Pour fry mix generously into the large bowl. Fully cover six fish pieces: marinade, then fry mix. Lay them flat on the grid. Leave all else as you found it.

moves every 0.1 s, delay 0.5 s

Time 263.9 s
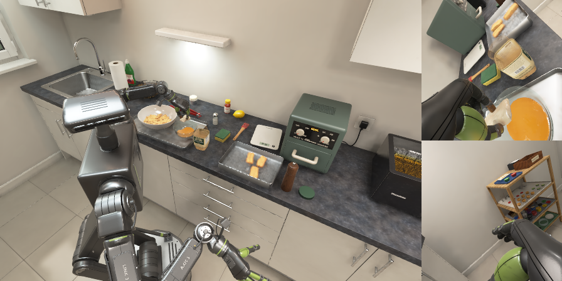C539 R543699330590542513515500401096t515488623i521606624m504606626r487607621l473601604e449694292 L461694543506598520404500528011t515471625i515434627m506457572r491460564l478460558e363657533

L499539499
Re500500500 L500532499e501502501
L500524499
L500517500
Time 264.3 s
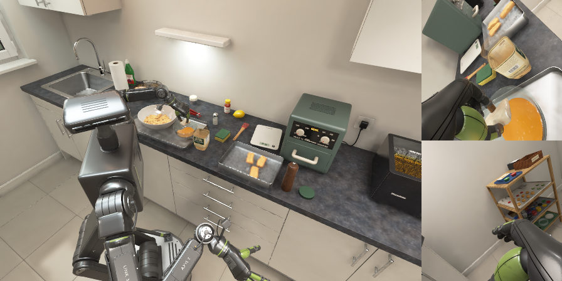C539 R544699330590543513515500401096t515488623i521606624m504606626r487607621l473601604e449694292 L461701541506598520404500528011t515471625i515434627m506457572r491460564l478460558e362657533

L500509500
L500502500
Li500506499
hold
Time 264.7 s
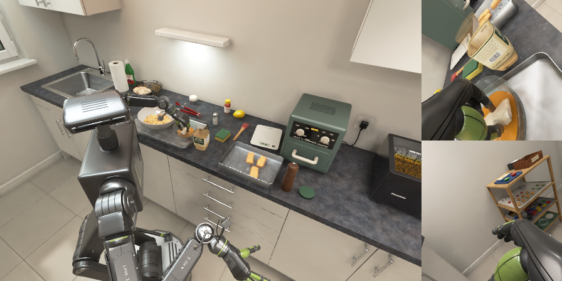C539 R544699330590542513515500401096t515488623i521606624m504606626r487607621l473601604e449694292 L460717540506598520404500528011t515471625i515434627m506457572r491460564l478460558e361656532

hold
hold
Lt500495499i501506499m500500501
Lt500501499i501500499r500500501l501501501
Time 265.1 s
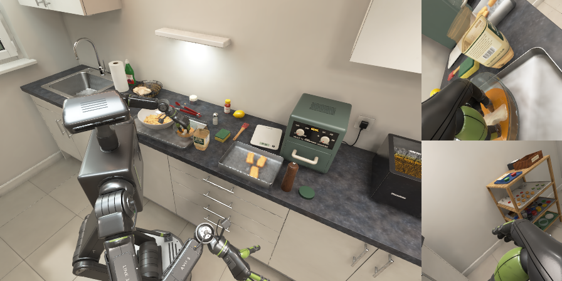C539 R544699330590542513515500401096t515488623i521606624m504606626r487607621l473601604e449694292 L460720540506598520404500528011t515471625i515434627m506457572r491460564l478460558e362656533

Lt499509499i500493499m500500502
Lt500512499i500489499r500500502
Lt500511499i500490499l500500501
Lt500506500
